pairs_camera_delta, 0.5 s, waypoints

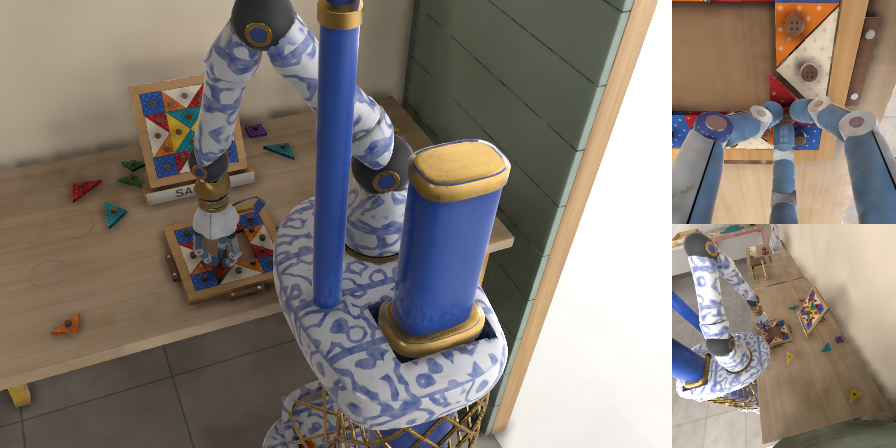R -237 69 1490, -2 73 68, -12 68 -72, 8, tips 0 -10 146, 12 7 146, -10 6 147. Base. Camera 1107, 4 -74 -67

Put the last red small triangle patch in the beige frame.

position x=-2 y=+10 z=+9 rotation rx=-0.8 ry=+0.5 rz=+0.1 grip=-8 thumb thumb_x=+0 thumb_y=+11 thumb_z=-6 index index_x=-13 index_y=-8 index_z=-8 middle middle_x=+14 middle_y=-8 middle_z=-9 | base forward=+0 left=+0 turn_left=+0.0
